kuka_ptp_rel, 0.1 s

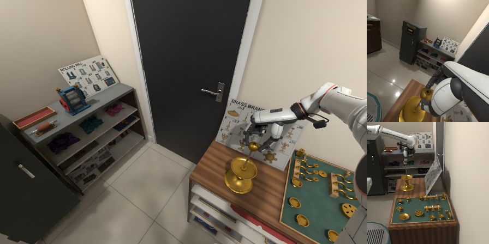R joints -4 21 89 10 101 -124, 539 182 1074, -24 5 -97, -2 100 6, 20, tips 21 37 177, 21 93 178, 9 64 89, -15 61 80, -31 59 72. Torso joints 517. Base. Camera 13 202 1591, 63 40 -67, 53 -85 0

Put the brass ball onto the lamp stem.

PTP_REL {A1 -0.02, A2 0.56, A3 0.85, A4 0.76, A5 -1.43, A6 -0.30}
GRIP(5.2)
